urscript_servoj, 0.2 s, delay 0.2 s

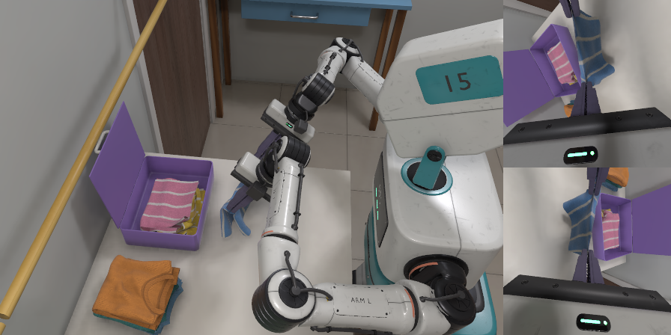R joints 96 57 -68 134 81 -88 -3, 437 -165 157, 54 19 -82, 84 -23 50, 3. L joints 109 17 -85 107 81 -89 -14, 472 -12 159, 49 -10 -87, -84 23 -50, 2. Torso joints 208. Base. Camera 340 662 1054, 9 -66 -74, -99 -13 0
servoj([1.6681, 0.9975, -1.1921, 2.3348, 1.4167, -1.5419, -0.0585]) # right
rq_move(249) # right
servoj([1.8955, 0.2972, -1.4783, 1.8685, 1.4074, -1.5559, -0.2453]) # left
rq_move(252) # left
set_torso([0.208])
set_base([0.000, 0.000, 0.0000])

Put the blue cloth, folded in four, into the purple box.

servoj([1.6194, 1.0621, -1.2127, 2.3246, 1.3191, -1.4535, -0.3141]) # right
rq_move(244) # right
servoj([1.8863, 0.2636, -1.5136, 1.9513, 1.2673, -1.5552, 0.0350]) # left
rq_move(255) # left
